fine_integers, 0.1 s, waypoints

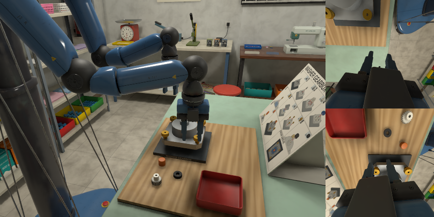R 578 -127 959, 0 0 -100, -100 -3 0, 38. L 480 151 1004, 0 1 -100, -95 31 0, 38. Base. Camera 577 -752 1367, -13 89 -44, 99 13 -3
57786,-12688,95901,22516,-21865,-15,3779,48047,15126,100374,-18399,25414,111,3787,0,0,0

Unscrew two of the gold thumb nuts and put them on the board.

59442,-9948,96401,17010,-26374,-13,3779,50083,7325,99374,-10362,29653,-4,3787,19,68,1
